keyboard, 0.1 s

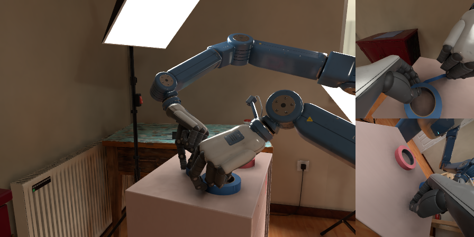R 26 301 795, -18 93 -32, 94 7 -34, 0, tips 21 58 176, 25 73 178, 9 64 89, -14 61 79, -31 59 72. L 76 299 663, -22 90 37, 92 7 37, 11, tips 22 -49 176, 33 -82 178, 9 -80 177, -14 -61 79, -31 -59 72. Camera 1177, 0 19 98, 100 1 0

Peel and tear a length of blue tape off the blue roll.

R> w1 k1 j4 thumb 1 4 -2 index 1 -3 -2 L> x11
